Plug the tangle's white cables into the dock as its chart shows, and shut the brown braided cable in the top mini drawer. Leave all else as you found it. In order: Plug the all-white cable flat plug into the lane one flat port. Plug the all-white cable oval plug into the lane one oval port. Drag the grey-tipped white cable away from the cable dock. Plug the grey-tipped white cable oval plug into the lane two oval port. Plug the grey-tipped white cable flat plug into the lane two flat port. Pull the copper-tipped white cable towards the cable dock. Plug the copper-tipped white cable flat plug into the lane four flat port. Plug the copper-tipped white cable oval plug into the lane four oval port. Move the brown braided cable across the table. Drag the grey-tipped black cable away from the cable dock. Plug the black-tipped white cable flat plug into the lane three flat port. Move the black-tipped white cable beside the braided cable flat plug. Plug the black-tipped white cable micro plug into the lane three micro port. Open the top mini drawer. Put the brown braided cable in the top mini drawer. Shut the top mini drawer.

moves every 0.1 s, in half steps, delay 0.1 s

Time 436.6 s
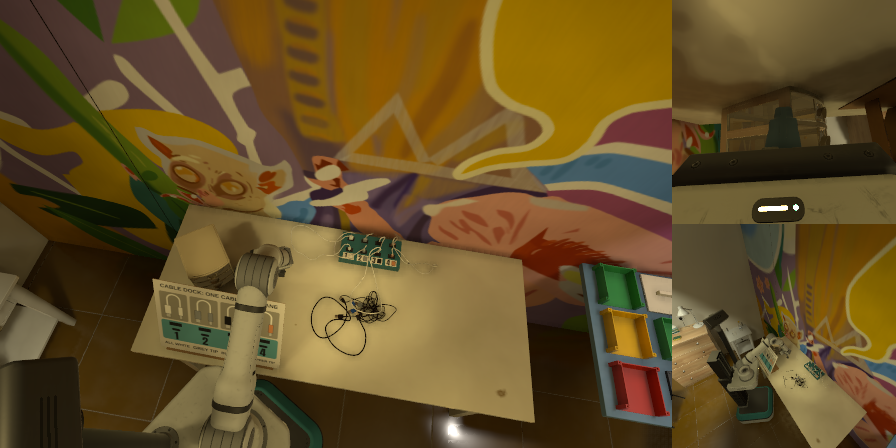C561 R422854391424564506492500400000e460736341

R460498468500496500500
R458500469
R456500473500496500500
R456500475
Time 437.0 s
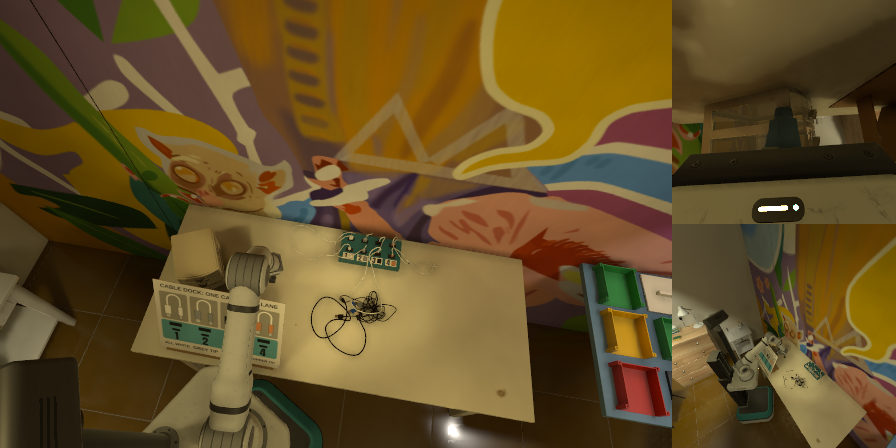C561 R414854384424564505494500400000e455733340

R455498477500496500500
R453500478
R454500480500498500500
R456500481500498500500
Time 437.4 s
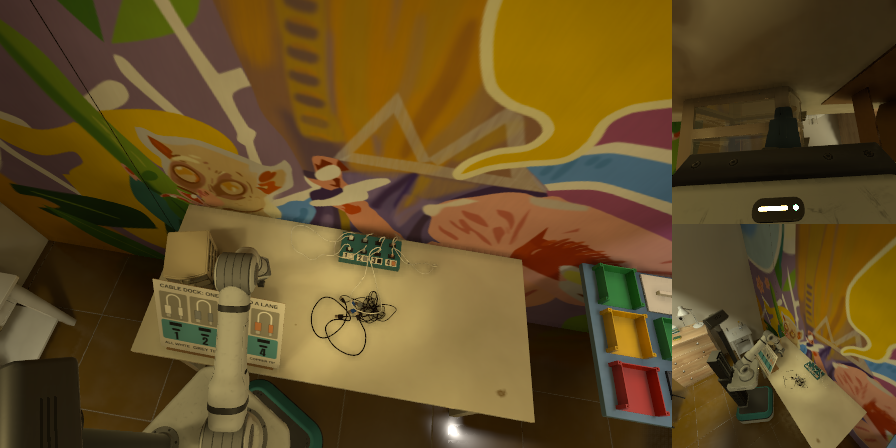C561 R404854379424564503497500400000e448731340

R459498484500498500500
R468498489500498500500
R479500493
R491500497
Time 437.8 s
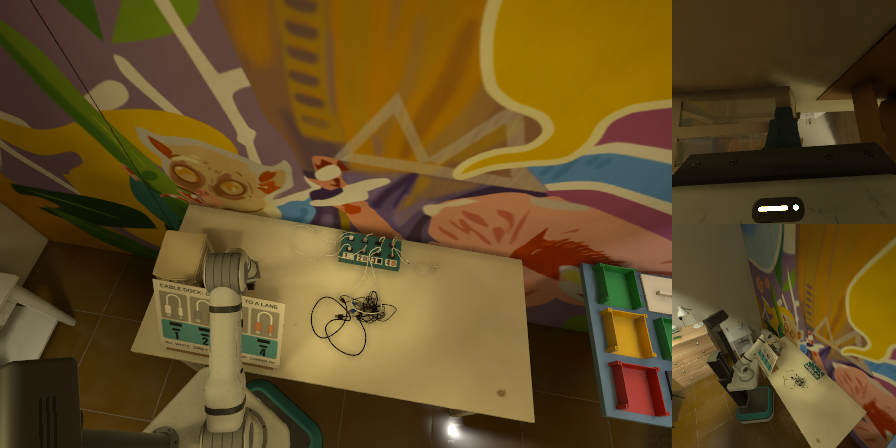C561 R396854376424564502498500400000e442730339

hold
hold
hold
R508498501
R520494503
